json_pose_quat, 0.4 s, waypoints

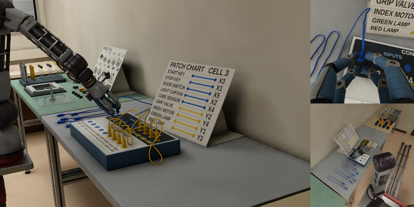R 759 -229 92, 58 4 -81, 22 -97 10, 9, tips 18 -13 147, 18 12 146, -18 4 148, -18 -8 148. Base. Camera 219 -1824 510, 41 88 -23, 90 -43 -6
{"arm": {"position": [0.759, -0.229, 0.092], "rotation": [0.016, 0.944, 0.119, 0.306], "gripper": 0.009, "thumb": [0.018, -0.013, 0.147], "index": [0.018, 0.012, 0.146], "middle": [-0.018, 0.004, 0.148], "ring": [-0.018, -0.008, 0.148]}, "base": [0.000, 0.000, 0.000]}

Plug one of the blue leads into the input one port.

{"arm": {"position": [0.760, -0.229, 0.081], "gripper": 0.000, "thumb": [0.018, -0.009, 0.145], "index": [0.018, 0.007, 0.144], "middle": [-0.018, -0.005, 0.144], "ring": [-0.018, 0.002, 0.145]}}
